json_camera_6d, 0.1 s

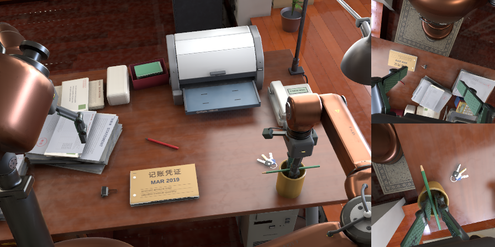R 323 144 1180, 10 68 73, -10 -72 69, 13. L -325 49 961, 7 68 73, -99 12 -1, 138. Camera 1810, -7 -68 -73
{"right": {"position": [0.323, 0.144, 1.180], "rotation": [-0.990, 0.141, 0.005, -0.099, -0.721, 0.686], "gripper": 0.013}, "left": {"position": [-0.325, 0.049, 0.961], "rotation": [0.093, 0.720, -0.688, -0.993, 0.115, -0.013], "gripper": 0.138}}

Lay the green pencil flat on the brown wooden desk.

{"right": {"position": [0.322, 0.128, 1.162], "rotation": [-0.987, 0.159, 0.024, -0.099, -0.718, 0.689], "gripper": 0.013}, "left": {"position": [-0.325, 0.049, 0.961], "rotation": [0.092, 0.720, -0.688, -0.993, 0.115, -0.012], "gripper": 0.138}}
